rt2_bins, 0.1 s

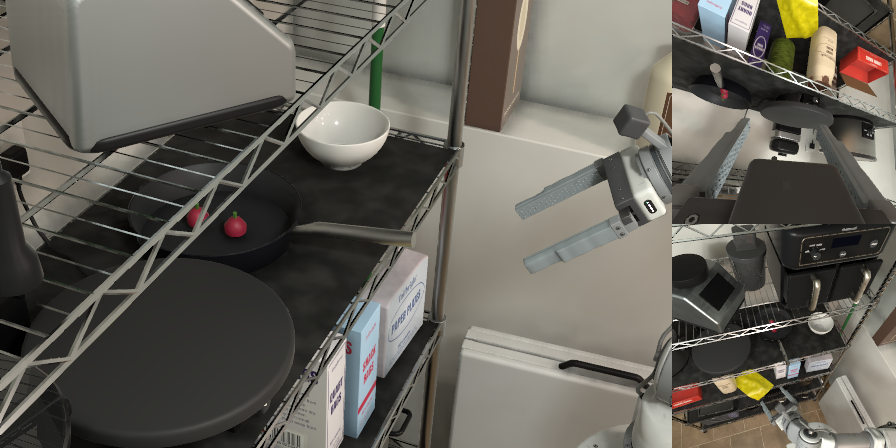R 238 198 203, 77 24 -59, -36 93 -9, 80. Camera 93 1087 801, 32 -76 -56, -92 -40 2

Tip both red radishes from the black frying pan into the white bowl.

0 128 128 121 128 128 128 0
